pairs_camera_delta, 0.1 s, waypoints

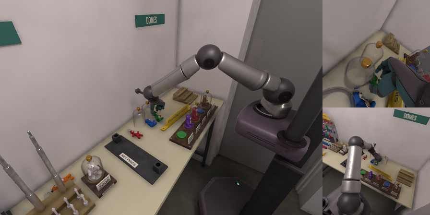R -41 29 1049, -11 80 58, 48 -47 74, 24, tips 15 20 124, 15 74 125, 6 43 74, -10 40 66, -21 39 60. Base. Camera 1499, 0 -84 -54

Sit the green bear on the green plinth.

position x=-1 y=+8 z=+5 rotation rx=+0.0 ry=-0.1 rz=-0.2 thumb thumb_x=+0 thumb_y=+0 thumb_z=+0 index index_x=+0 index_y=-1 index_z=+0 middle middle_x=+0 middle_y=+0 middle_z=-1 ring ring_x=+0 ring_y=+0 ring_z=+0 little little_x=+0 little_y=+0 little_z=+0 | base forward=+0 left=+0 turn_left=+0.0
